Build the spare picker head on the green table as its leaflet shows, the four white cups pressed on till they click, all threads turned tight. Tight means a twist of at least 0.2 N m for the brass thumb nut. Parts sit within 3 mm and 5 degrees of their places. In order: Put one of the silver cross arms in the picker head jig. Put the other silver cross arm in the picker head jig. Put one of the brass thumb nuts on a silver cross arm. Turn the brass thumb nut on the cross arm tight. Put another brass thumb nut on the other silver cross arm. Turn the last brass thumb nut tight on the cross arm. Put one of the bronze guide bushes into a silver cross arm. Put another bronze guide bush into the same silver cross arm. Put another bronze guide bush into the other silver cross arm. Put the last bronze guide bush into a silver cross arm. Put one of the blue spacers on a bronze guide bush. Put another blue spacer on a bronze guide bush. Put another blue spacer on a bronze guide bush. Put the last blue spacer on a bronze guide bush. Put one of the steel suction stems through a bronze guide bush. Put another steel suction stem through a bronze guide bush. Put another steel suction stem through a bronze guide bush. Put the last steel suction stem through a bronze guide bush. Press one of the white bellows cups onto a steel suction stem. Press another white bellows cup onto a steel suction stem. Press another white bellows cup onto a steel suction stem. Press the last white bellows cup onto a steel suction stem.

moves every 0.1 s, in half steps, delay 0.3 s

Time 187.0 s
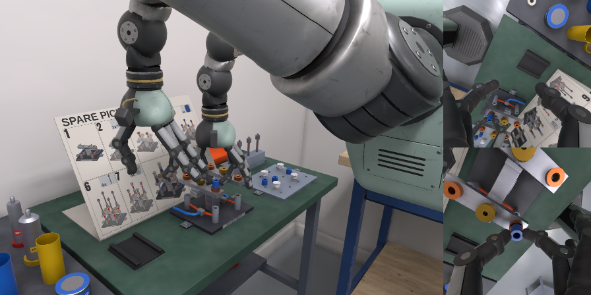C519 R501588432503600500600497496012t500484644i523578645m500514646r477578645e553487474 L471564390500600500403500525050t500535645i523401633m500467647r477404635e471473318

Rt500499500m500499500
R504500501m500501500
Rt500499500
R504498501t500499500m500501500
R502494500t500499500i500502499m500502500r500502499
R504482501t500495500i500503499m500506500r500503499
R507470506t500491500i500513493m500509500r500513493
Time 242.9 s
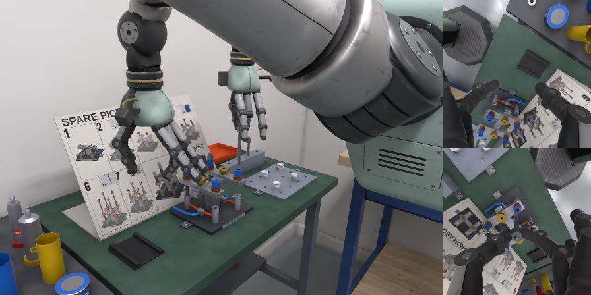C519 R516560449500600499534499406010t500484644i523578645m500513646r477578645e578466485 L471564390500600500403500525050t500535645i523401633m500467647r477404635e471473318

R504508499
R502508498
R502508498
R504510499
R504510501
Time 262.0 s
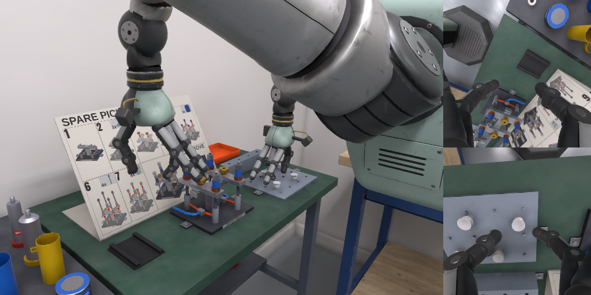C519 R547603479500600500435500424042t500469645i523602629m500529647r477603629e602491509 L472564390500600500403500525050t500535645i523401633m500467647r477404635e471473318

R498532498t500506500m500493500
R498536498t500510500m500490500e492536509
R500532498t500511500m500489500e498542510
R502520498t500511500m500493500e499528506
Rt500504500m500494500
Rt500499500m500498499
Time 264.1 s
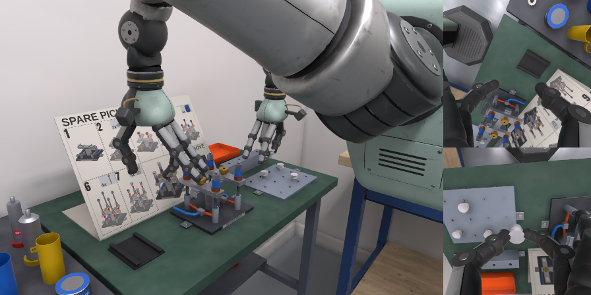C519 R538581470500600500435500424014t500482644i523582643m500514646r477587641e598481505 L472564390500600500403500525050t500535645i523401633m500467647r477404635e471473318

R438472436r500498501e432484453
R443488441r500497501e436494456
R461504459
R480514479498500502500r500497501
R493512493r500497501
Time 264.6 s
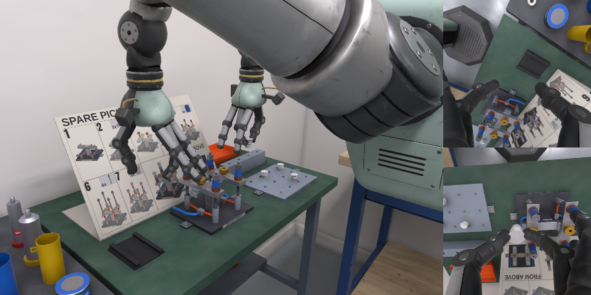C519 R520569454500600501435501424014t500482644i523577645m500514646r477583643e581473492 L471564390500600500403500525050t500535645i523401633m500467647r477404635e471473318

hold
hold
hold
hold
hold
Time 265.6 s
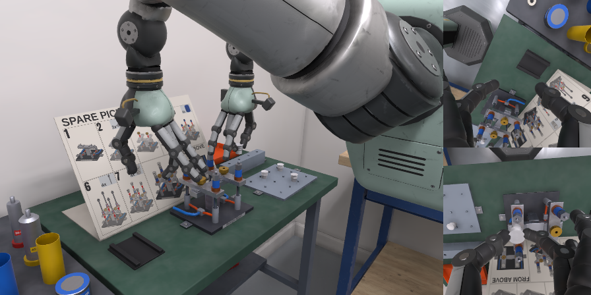C519 R515572449500600500435500424014t500482644i523577645m500514646r477578645e574475488 L471564390500600500403500525050t500535645i523401633m500467647r477404635e471473318

hold
R505502497
R505506497500500502500
R505508497
R503506496
R503506496
R503508496500500502500
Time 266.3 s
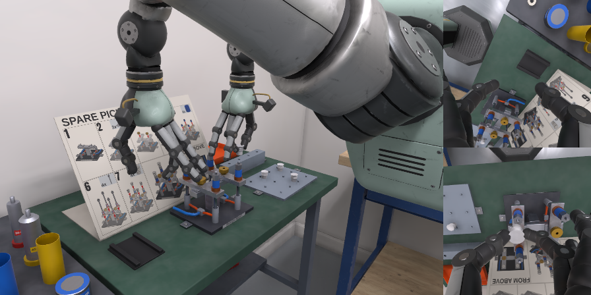C519 R516572449500600500435500424014t500482644i523577645m500514646r477578645e574475489 L471564390500600500403500525050t500535645i523401633m500467647r477404635e471473318

R504508499
R504506501
R504506501
R502508500
R502508498
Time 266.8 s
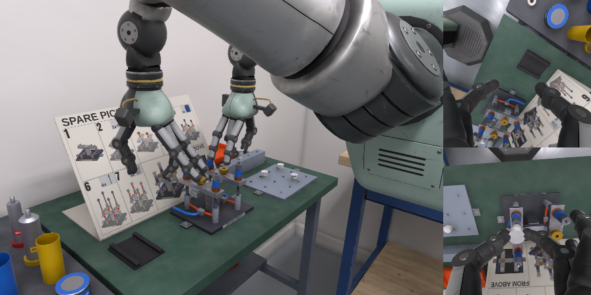C519 R516575448499600499435499424014t500482644i523577645m500514646r477578645e573477489 L471564390500600500403500525050t500535645i523401633m500467647r477404635e471473318

R502508498
R504508501
R504508501
R504508501
R502508500
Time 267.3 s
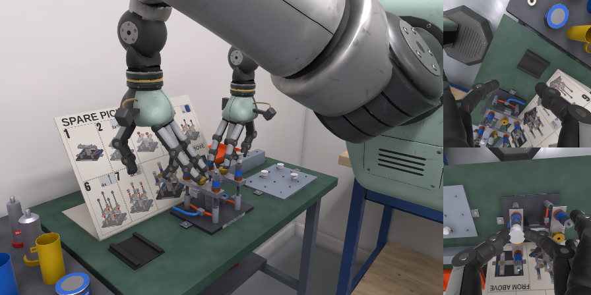C519 R516577448499600499435499424014t500482644i523577645m500514646r477578645e573478490 L471564390500600500403500525050t500535645i523401633m500467647r477404635e471473318

R502508500
R504512501
R504516501
R504516501
R504516501
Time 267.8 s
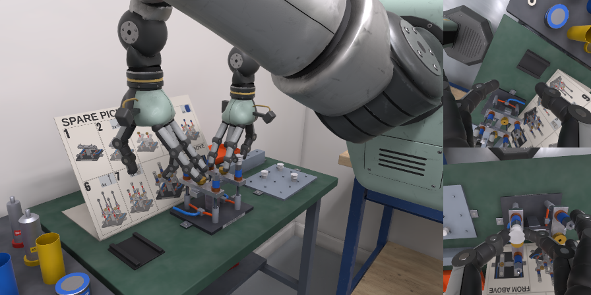C519 R515579448498600499435498424014t500482644i523577645m500514645r477578645e572479490 L472564390500600500403500525050t500535645i523401633m500467647r477404635e471473318

hold
R506512501
R506508501
R506506501
R506502501
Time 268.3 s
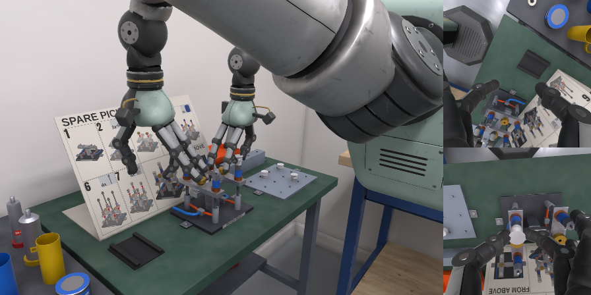C519 R515579448498600500435498424014t500483643i523577645m500515645r477578645e572480490 L472564390500600500403500525050t500535645i523401633m500467647r477404635e470473318

R506500501
R504500501
hold
hold
R506500501
hold
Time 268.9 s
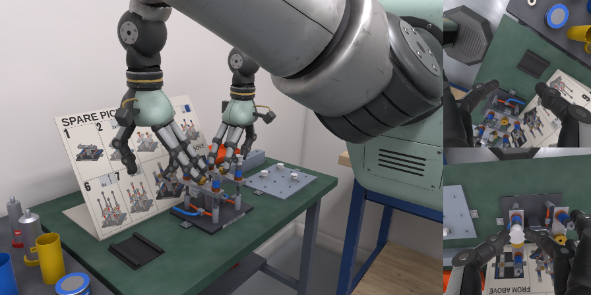C519 R516579449498600499435499424014t500483644i523577645m500515645r477578645e572479490 L471564390500600500403500525050t500535645i523401633m500467647r477404635e471473318

hold
Rt500518492m500472486
Rt500506498m500490497
Rt500499500m500500501
Rm500500499
Rt500499500m500500499
R504500501t500499500m500500499
R504498501t500497500i500502499m500502500r500502499
R504494501t500492500i500509496m500508500r500509495
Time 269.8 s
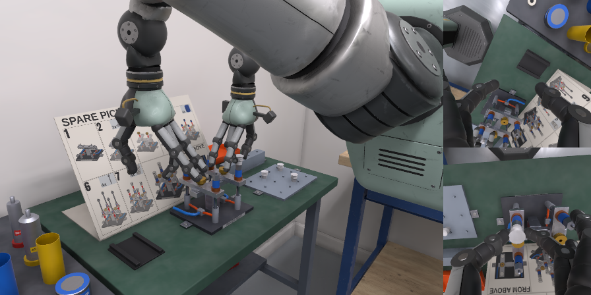C519 R516579449498600499435498424018t500481644i523577645m500516647r477578645e572479490 L471564390500600500403500525050t500535645i523401633m500467647r477404635e471473318

R504484501t500488501i500516491m500513500r500516491e503486495
R504472503t500491501i500514492r500516490
R509462516i500512492m500506501r500511493
R520458533i500509493r500508494
R531470559i500508494r500506495
R541490580m500499500r500506496
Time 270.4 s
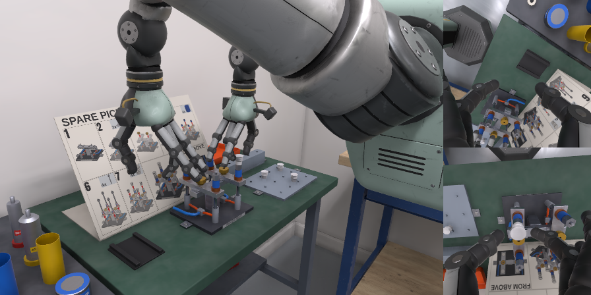C519 R516577449499600499435499424036t500473644i523588639m500527646r477589639e574477490 L471564390500600500403500525050t500535645i523401633m500467647r477404635e471473318

R545510589500500498500i500503497e558508534
R543522588i500501499e553512531
R542532584i500501499e550520533
R540540582e547524530
R539546579e539532527
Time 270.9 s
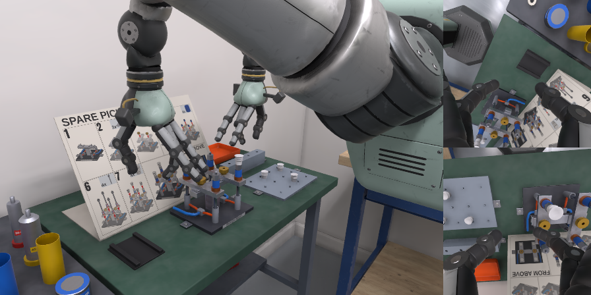C519 R524571466499600499436499424043t500469645i523601630m500530647r477602629e588475498 L472564390500600500403500525050t500535645i523401633m500467647r477404635e471473318

R538552575e534536525
R535562568
R530568561
R523570548502500498500
R518566532
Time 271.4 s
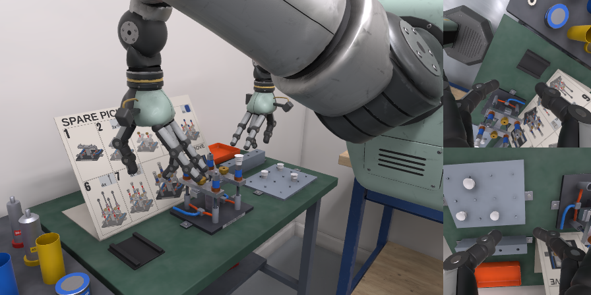C519 R534583488499600499436499424043t500469645i523603629m500530647r477603629e601482506 L472564390500600500403500525050t500535645i523401633m500467647r477404635e471473318

R509550516e500544512
R505534505e500540510
R504516501e497518504
hold
R500498498
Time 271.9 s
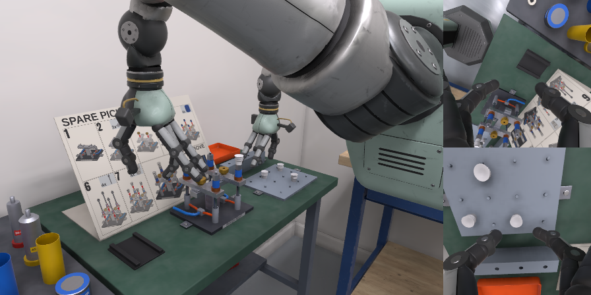C519 R540601500500600500436500424043t500469645i523603629m500530647r477602629e604494510 L472564390500600500403500525050t500535645i523401633m500467647r477404635e471473318

hold
hold
hold
hold
R500500498
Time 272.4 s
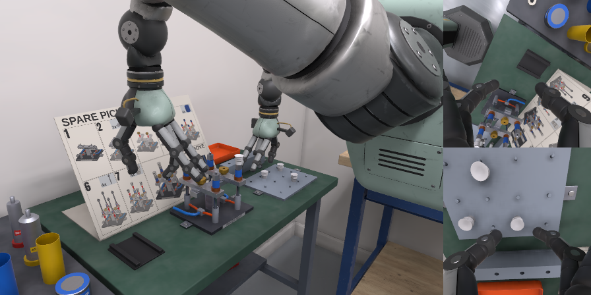C519 R540603500500600500436500424043t500469645i523603629m500530647r477602629e604496511 L472564390500600500403500525050t500535645i523401633m500467647r477404635e471473318

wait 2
R502498498
hold
R502506498t500503500m500496500
R502522498t500507500m500493500
R502534498t500510500m500490500
R502536500t500511500m500489500
R502526500t500509500
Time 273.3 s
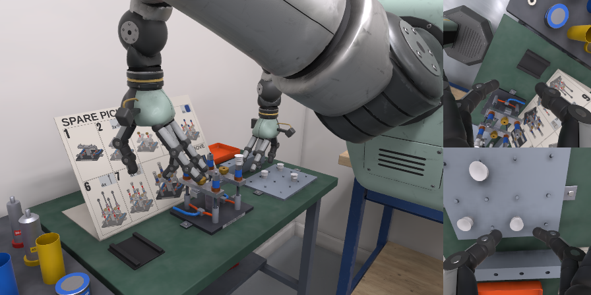C519 R540604500500600500436500424042t500470645i523603629m500529647r477602629e604496511 L472564390500600500403500525050t500535645i523401633m500467647r477404635e471473318

Rt500507498i500498502m500489496r500498501
Rt500515494i500495504m500477489r500495504
R502498498t500523489i500494505m500465481r500494505
Rt500524488i500494505m500465480r500494505
Ri500494505m500466481r500494505
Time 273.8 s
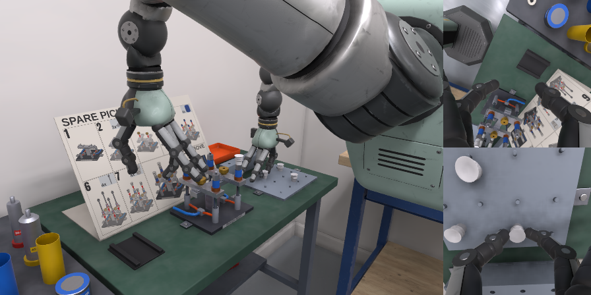C519 R540611500500600500436500424018t500481645i523602629m500517647r477602630e602500512 L472564390500600500403500525050t500535645i523401633m500467647r477404635e471473318

R500492498i500493505r500493505
R500480498i500493504r500493504
R500464498i500493504r500493504
R501452496i500493504r500493504
R492438490i500493504m500465480r500493504
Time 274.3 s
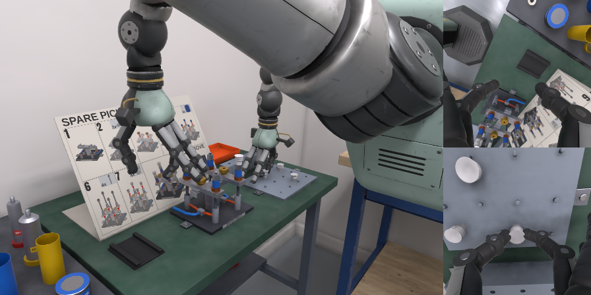C519 R540611500500600500436500424013t500483644i523594636m500514645r477594636e602500512 L472564390500600500403500525050t500535645i523401633m500467647r477404635e471473318

R480426479i500493504r500493504e486458487
R464418468i500493503r500494503e470450479
R454424458
R445432452
R439442449
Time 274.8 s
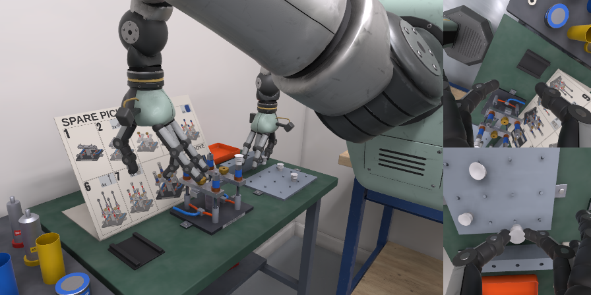C519 R538599499500600500436500424014t500483644i523583642m500515646r477583643e603493510 L472564390500600500403500525050t500535645i523401633m500467647r477404635e471473318

R436450446
R434456444e432464453
R429460438e428456442
R427464438e428470442
R432474441e433490449
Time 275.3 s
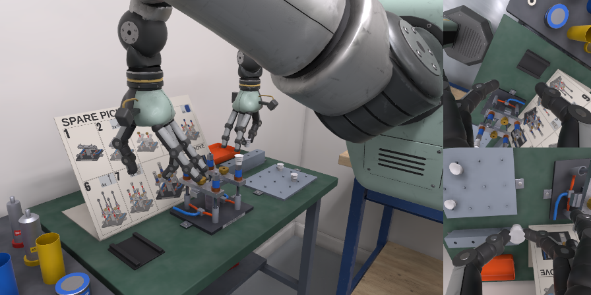C519 R522579485500600500435500424014t500483644i523577645m500515646r477579645e590483502 L472564390500600500403500525050t500535645i523401633m500467647r477404635e471473318

R438482446e438500453
R451494459e451504461
R469504473
R485506485
hold
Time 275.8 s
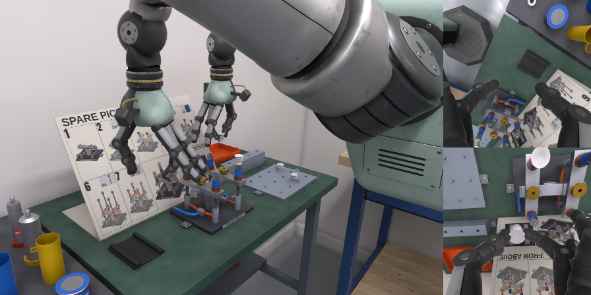C519 R504571470500600500436501424014t500483644i523577645m500515646r477579645e571477488 L471564390500600500403500525050t500535645i523401633m500467647r477404635e471473318

R502498500500500502500
R504498501
hold
R504500501
R504504501498500502500
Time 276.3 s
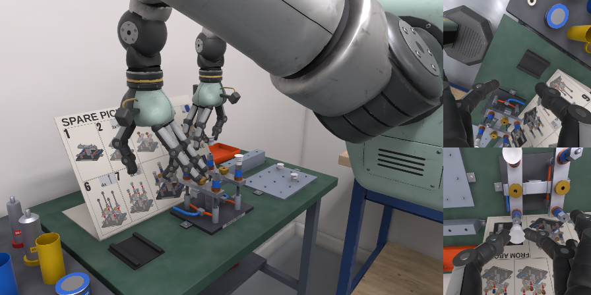C519 R497572465500600500435500424014t500483644i523577645m500515646r477579645e566478484 L472564390500600500403500525050t500535645i523401633m500467647r477404635e471473318

R504508503495500503500
R504508503
R504508503498500502500
R504506501498500502500
R504506501
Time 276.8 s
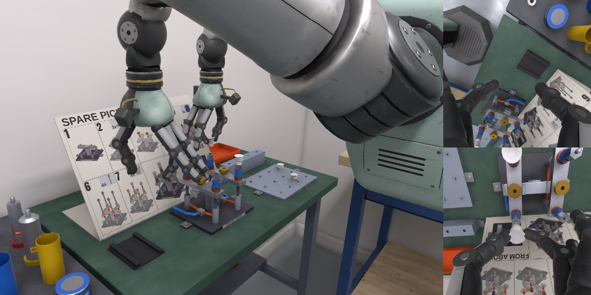C519 R497573465499600498436498424014t500483644i523577645m500515646r477579645e567479485 L471564390500600500403500525050t500535645i523401633m500467647r477404635e471473318

R502508500
R502508500
R504508499
R504508499
R504508501498500500500
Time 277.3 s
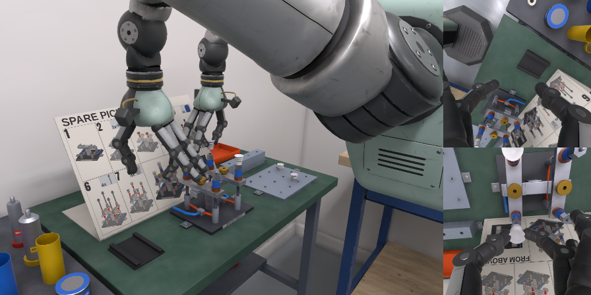C519 R497575466498600497435496424014t500483644i523577645m500515646r477579645e567480487 L471564390500600500403500525050t500535645i523401633m500467647r477404635e471473318

R504506501
R504506501
R504508499
R502508498
R502508500
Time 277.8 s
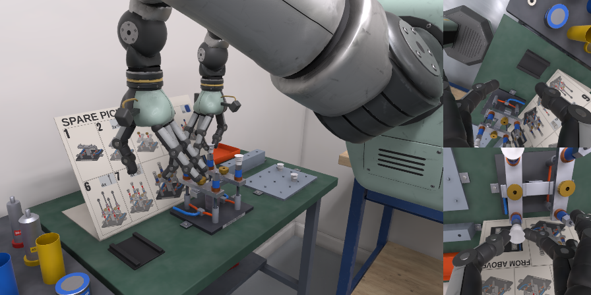C519 R497578466498600496435496424014t500483644i523577645m500515646r477579645e567482487 L471564390500600500403500525050t500535645i523401633m500467647r477404635e471473318

R504510501
R504512501
R504516501
R504516501
R504516501
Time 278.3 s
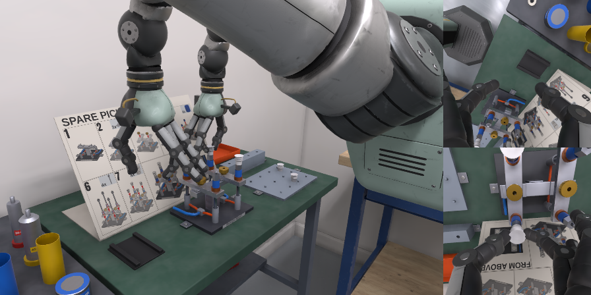C519 R497579466498600496435496424014t500483644i523577645m500515646r477579645e567483488 L472564390500600500403500525050t500535645i523401633m500467647r477404635e471473318

R504512501
R504510501
R504506501
R504502501
R504500499
R504498499
hold
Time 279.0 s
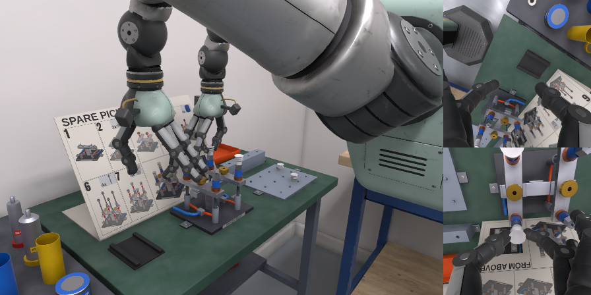C519 R497579466498600496435496424014t500483643i523577645m500515646r477579645e567483488 L472564390500600500403500525050t500535645i523401633m500467647r477404635e471473318

hold
hold
R504498501
R506498501
hold
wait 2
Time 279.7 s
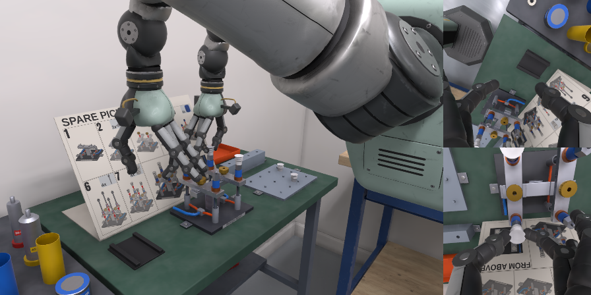C519 R497579466498600496435496424014t500483643i523577645m500515646r477579645e567483488 L471564390500600500403500525050t500535645i523401633m500467647r477404635e471473318

R502500500
R500500500
hold
hold
hold
Rt500512496m500481492
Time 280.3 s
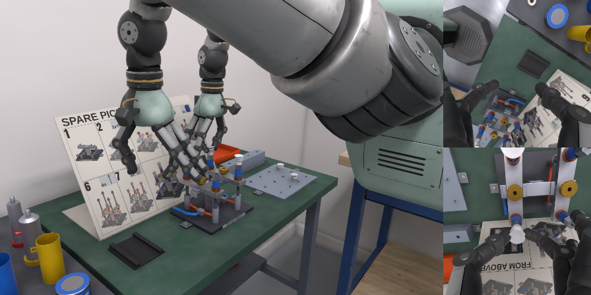C519 R497579466498600496435496424014t500483643i523577645m500515646r477579645e567483488 L471564390500600500403500525050t500535645i523401633m500467647r477404635e471473318

Rt500499500m500499500
Rm500501500
hold
Rt500500499
Rt500499500i500502499m500501500r500502499
R502498498t500495500i500505498m500505500r500504498
R504494499t500489501i500514493m500511500r500513493
R504482499t500487501i500517491m500511500r500516490
R508470502t500491501i500513491r500515490
R521460508t500496500i500511492r500512491
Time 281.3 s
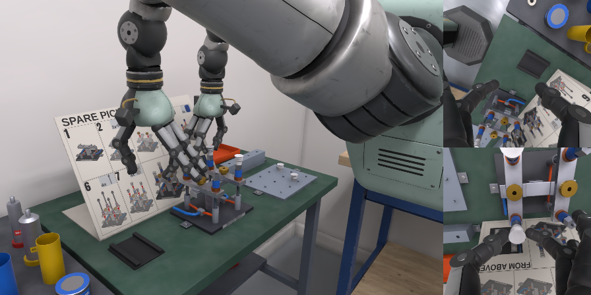C519 R497579466498600496436496424024t500479644i523581643m500520646r477581643e567483488 L471564390500600500403500525050t500535645i523401633m500467647r477404635e471473318

R540456516502500500500t500499500i500504496r500508494e536468512
R565468530i500508493e556474528
R586488538i500504496r500502498e571488543
R595506542500500498500
R595516544i500504496
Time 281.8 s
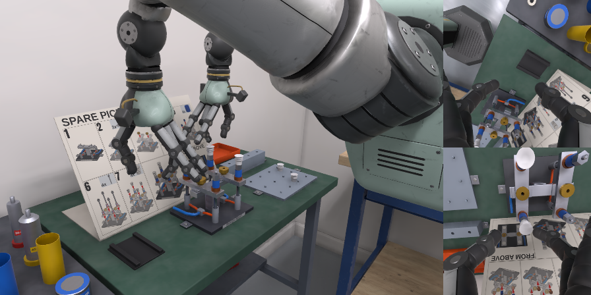C519 R502570468498600497436496424043t500469645i523597634m500530646r477601630e572478489 L471564390500600500403500525050t500535645i523401633m500467647r477404635e471473318

R594524542i500504496
R590528539502500498500i500506494
R592534539i500504496e576516530
R588538539
R586544538
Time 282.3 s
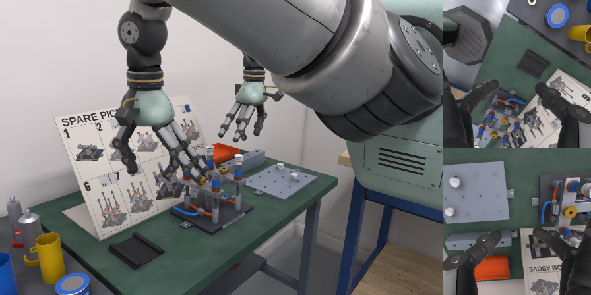C519 R527574479499600498436497424043t500469645i523598633m500530646r477602629e594478502 L472564390500600500403500525050t500535645i523401633m500467647r477404635e471473318

R583548535502500498500
R581556535
R571560531i500504496e556536514
R558564524i500506494
R545562518
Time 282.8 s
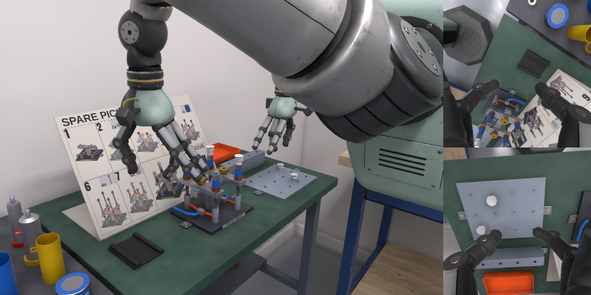C519 R549584489499600499436499424043t500469645i523598633m500530646r477602629e615485509 L472564390500600500403500525050t500535645i523401633m500467647r477404635e471473318

R529550510502500498500e518548512
R513534505i500504496e504538509
R506518501e499516504
hold
hold
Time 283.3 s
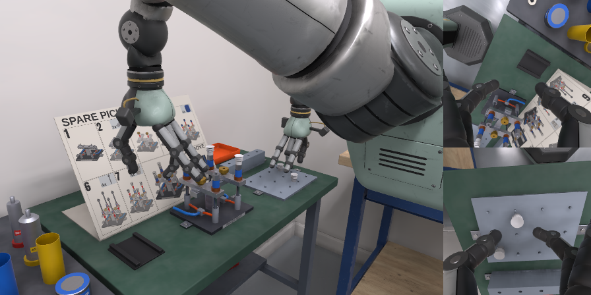C519 R563601495500600499436499423043t500469645i523599632m500530646r477602629e627497513 L472564390500600500403500525050t500535645i523401633m500467647r477404635e471473318

hold
Ri500504496
hold
R498498498
R496498497
Ri500504496
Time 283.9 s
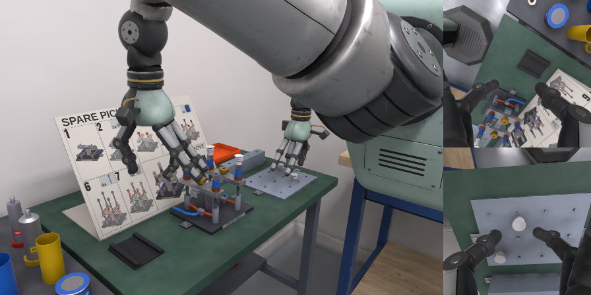C519 R564603496500600500436500424043t500469645i523598633m500530646r477602629e627499513 L472564390500600500403500525050t500535645i523401633m500467647r477404635e471473318

hold
hold
R503516496t500503500m500497500
R501532496t500506500m500493500
R501536496t500509500m500490500
R500530498t500511500m500489500e497532505
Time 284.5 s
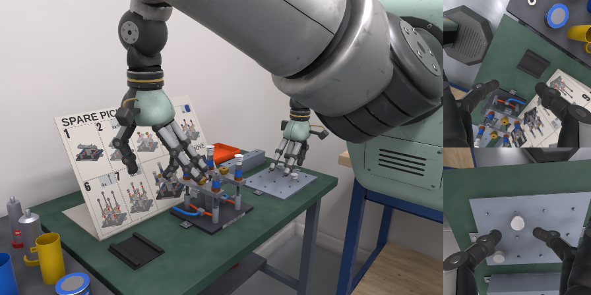C519 R563603495500600500436500423043t500469645i523598633m500530646r477602629e626499513 L472564390500600500403500525050t500535645i523401633m500467647r477404635e471473318

R503518496t500511500m500489500
R502506498t500503500m500495499
Rt500510496i500502498m500484493r500496503
Rt500519491i500499500m500471485r500494505
Rt500524488i500497503m500465480r500494505
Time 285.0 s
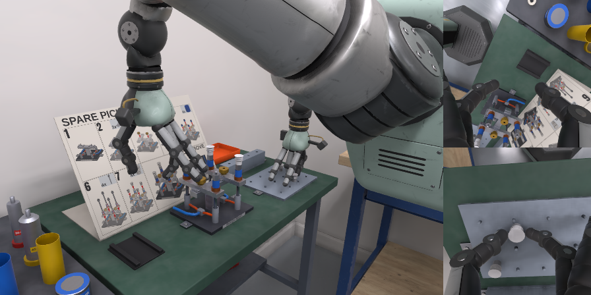C519 R563611495500600500436500423020t500480645i523598633m500518647r477602629e624505514 L472564390500600500403500525050t500535645i523401633m500467647r477404635e471473318

Ri500496503r500494505
R502498498t500523489i500496502r500494505
R502496498i500496502r500493505
R502486498i500494504r500493504
R500472498i500493504r500493504
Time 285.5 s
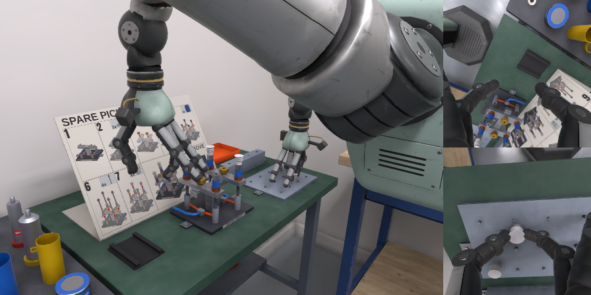C519 R563611495500600500436500423015t500482644i523594637m500515645r477597634e624505514 L472564390500600500403500525050t500535645i523401633m500467647r477404635e471473318

R501458496i500493504r500493504
R496446491r500493504
R487430483i500496502r500493504e493456494
R475418472500500500500e477448491
R462416457e458444487
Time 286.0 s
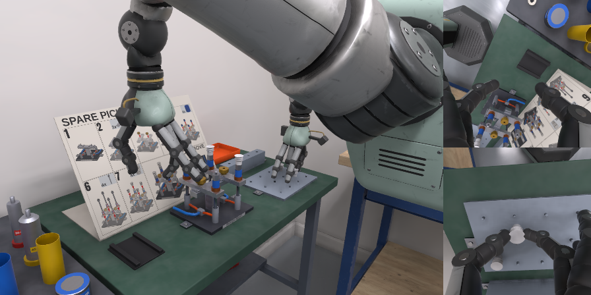C519 R563606495500600500436500424015t500483644i523584642m500515645r477586641e626502514 L472564390500600500403500525050t500535645i523401633m500467647r477404635e471473318

R454426448i500497501r500498501e444444484
R447436442e435446480
R442444437e426440473
R440452435e423440466
R438456432e422452463
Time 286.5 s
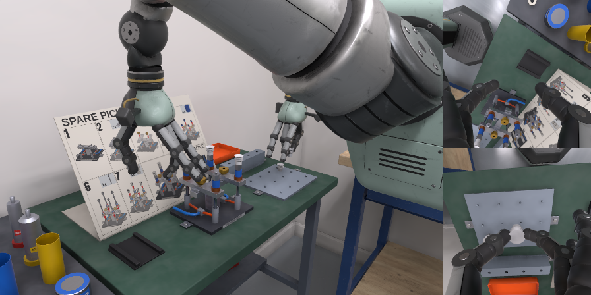C519 R555586486500600500436500424014t500483644i523580644m500515645r477579645e619489511 L472564390500600500403500525050t500535645i523401633m500467647r477404635e471473318

R437462430e424466464
R435466429e422476462
R435472429e423482460
R433476427e421486455
R433480429e422490451
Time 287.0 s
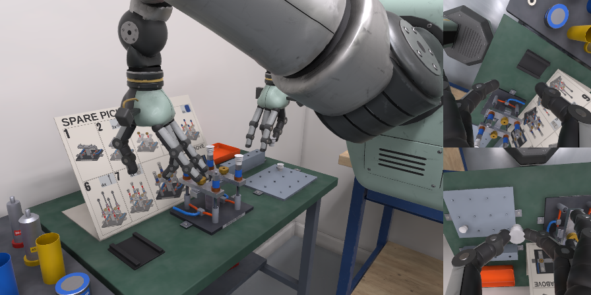C519 R537573468500600500435500424014t500483644i523578645m500515645r477578645e598475501 L472564390500600500403500525050t500535645i523401633m500467647r477404635e471473318

R433484427e425494448
R432490425e424498442
R435498427e429504440
R438508434e434510444
R450516447
